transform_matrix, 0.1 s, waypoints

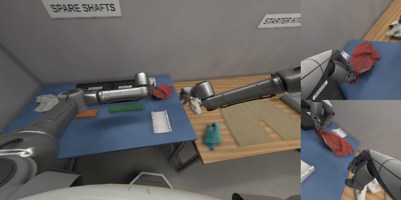R 623 -183 92, 0 0 -100, 98 21 0, 26, tips 15 30 134, 25 72 135, 7 72 135, -12 72 132. L 688 52 92, 4 0 -100, -98 20 -4, 0, tips 17 -42 135, 25 -55 136, 8 -54 135, -11 -52 132. Base. Head 5 48. Camera 136 6 629, 66 6 -75, 9 -100 0
right matrix: -0.206 0.979 0.001 0.623 0.979 0.206 0.004 -0.183 0.003 0.002 -1.000 0.092; gripper: 0.026; thumb: 0.015 0.030 0.134; index: 0.025 0.072 0.135; middle: 0.007 0.072 0.135; ring: -0.012 0.072 0.132
left matrix: -0.203 -0.978 0.038 0.688 -0.979 0.203 -0.005 0.052 -0.003 -0.038 -0.999 0.092; gripper: 0.000; thumb: 0.017 -0.042 0.135; index: 0.025 -0.055 0.136; middle: 0.008 -0.054 0.135; ring: -0.011 -0.052 0.132
base: 0.000 0.000 0.000
head: 0.087 0.838

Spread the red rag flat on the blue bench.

right matrix: -0.194 0.981 0.001 0.622 0.981 0.194 0.003 -0.183 0.002 0.002 -1.000 0.092; thumb: 0.015 0.029 0.134
left matrix: -0.192 -0.981 0.035 0.676 -0.981 0.192 -0.004 0.078 -0.002 -0.035 -0.999 0.111; thumb: 0.023 -0.086 0.111; index: 0.019 -0.031 0.124; middle: 0.006 -0.044 0.129
base: 0.001 0.000 -0.001
head: 0.083 0.838
